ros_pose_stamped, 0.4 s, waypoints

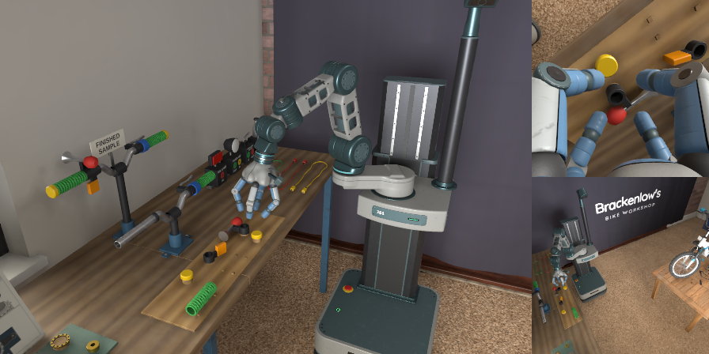R 475 -355 913, 20 -14 -97, 20 -96 18, 56, tips 0 -37 158, 37 0 157, 0 37 157, -37 0 158. Base. Camera 1513 203 1570, -81 -40 -42, -44 90 -2
pose: {position: {x: 0.4752, y: -0.3547, z: 0.9128}, orientation: {x: 0.986, y: 0.107, z: 0.094, w: 0.082}}
gripper: {position: 0.0556}
thumb: {thumb_x: 0.0000, thumb_y: -0.0374, thumb_z: 0.1578}
index: {index_x: 0.0374, index_y: 0.0000, index_z: 0.1575}
middle: {middle_x: 0.0000, middle_y: 0.0372, middle_z: 0.1575}
ring: {ring_x: -0.0370, ring_y: 0.0000, ring_z: 0.1576}
base: {forward: 0.0000, left: 0.0000, turn_left: 0.000}

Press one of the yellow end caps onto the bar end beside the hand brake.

pose: {position: {x: 0.4817, y: -0.3391, z: 0.8792}, orientation: {x: 0.982, y: 0.142, z: 0.100, w: 0.074}}
gripper: {position: 0.0557}
thumb: {thumb_x: 0.0000, thumb_y: -0.0375, thumb_z: 0.1580}
index: {index_x: 0.0376, index_y: 0.0000, index_z: 0.1578}
middle: {middle_x: 0.0000, middle_y: 0.0378, middle_z: 0.1576}
ring: {ring_x: -0.0375, ring_y: 0.0000, ring_z: 0.1577}
base: {forward: 0.0001, left: 0.0000, turn_left: 0.000}
